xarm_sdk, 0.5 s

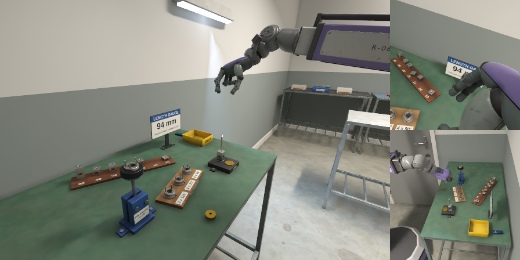R 616 -209 310, 16 40 -90, 93 -36 0, 44, tips 15 18 122, 24 77 123, 7 77 123, -9 32 78, -18 32 70. Base. Camera 547 505 400, 23 -91 -33, -97 -25 1
arm.set_servo_cartesian([615.9, -208.7, 310.3, 179.8, -25.2, 69.2])
arm.set_gripper_position(404)
arm.move_thumb(15.2, 17.9, 121.6)
arm.move_index(23.7, 77.3, 122.8)
arm.move_middle(6.7, 77.0, 122.6)
arm.move_ring(-8.5, 31.6, 78.2)
arm.move_little(-18.2, 32.0, 70.3)
base.move(0.0, 0.0, 0.0)

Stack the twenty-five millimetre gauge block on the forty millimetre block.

arm.set_servo_cartesian([614.5, -208.8, 311.6, 179.6, -25.3, 69.2])
arm.set_gripper_position(403)
arm.move_thumb(15.4, 17.9, 121.5)
arm.move_index(23.6, 77.7, 122.8)
arm.move_middle(6.6, 76.3, 122.5)
arm.move_ring(-8.8, 31.4, 77.3)
arm.move_little(-17.9, 32.2, 70.9)
base.move(37.9, 3.6, 0.0)
